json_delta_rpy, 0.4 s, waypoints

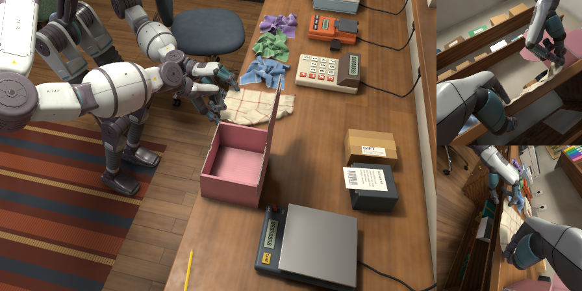R 599 -152 783, 54 -17 -82, 30 95 -1, 0, tips 14 53 152, 29 59 154, 9 55 79. L 561 51 741, 82 -1 -57, -57 2 -82, 22, tips 21 -29 153, 22 -88 155, 9 -54 93. Base. Camera 1005 -1024 1743, -28 60 -75, 91 42 0

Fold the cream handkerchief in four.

{"right": {"position": {"x": -0.1, "y": 0.0, "z": 0.0}, "thumb": {"thumb_x": 8.6, "thumb_y": 16.1, "thumb_z": -5.5}, "index": {"index_x": -0.5, "index_y": -14.8, "index_z": -6.9}, "middle": {"middle_x": 0.0, "middle_y": 0.0, "middle_z": -0.1}}, "left": {"position": {"x": -8.1, "y": -1.6, "z": 0.2}, "rotation": {"roll": 0.0, "pitch": 0.1, "yaw": 0.0}, "thumb": {"thumb_x": 0.1, "thumb_y": 0.2, "thumb_z": 0.0}, "index": {"index_x": -0.5, "index_y": 0.9, "index_z": -0.2}, "middle": {"middle_x": 0.0, "middle_y": -0.2, "middle_z": 0.4}}, "base": {"forward": 0.0, "left": -0.1, "turn_left": 0.0}}
